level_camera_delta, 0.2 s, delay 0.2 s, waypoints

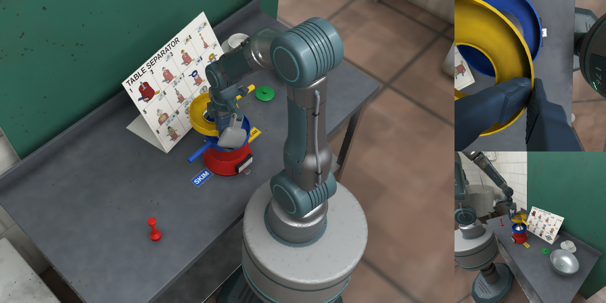R -15 1191 895, -2 100 0, 39 0 -92, 2. Base. Camera 1442, 0 82 57, 100 0 0

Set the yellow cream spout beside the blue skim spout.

R535517510500500500498 B500501500
